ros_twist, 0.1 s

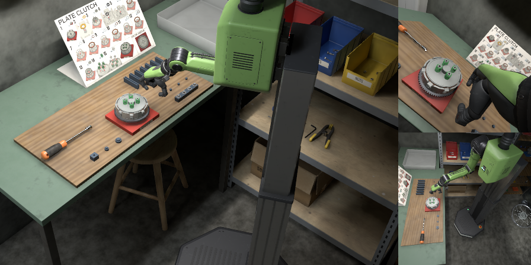R 411 -272 961, 0 -1 -100, 95 -32 0, 31, tips 16 15 110, 16 79 110, 6 44 74, -10 40 66. Base. Camera -80 1304 2317, 14 -71 -69, -97 -22 4

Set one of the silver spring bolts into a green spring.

twist: {linear: {x: -0.143, y: -0.166, z: -0.072}, angular: {x: 0.01, y: 0.00, z: -0.43}}
gripper: {position: 0.018}
thumb: {thumb_x: 0.000, thumb_y: 0.027, thumb_z: 0.004}
index: {index_x: 0.003, index_y: -0.029, index_z: 0.002}
middle: {middle_x: 0.000, middle_y: 0.000, middle_z: 0.000}
ring: {ring_x: 0.000, ring_y: 0.000, ring_z: 0.000}
cmd_vel: {linear: {x: 0.000, y: 0.000}, angular: {z: 0.00}}
